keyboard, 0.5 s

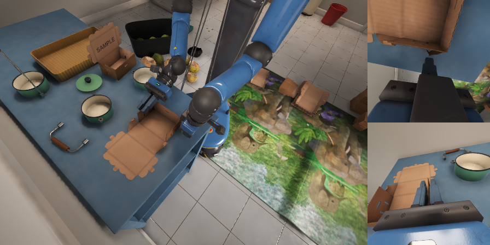R -105 530 384, -55 34 -76, -81 0 59, 12. L 70 565 305, -12 99 8, 59 0 81, 0. Base. Camera 593, 9 85 53, 99 -10 0

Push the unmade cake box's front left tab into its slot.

R> x12 L> a7 w5
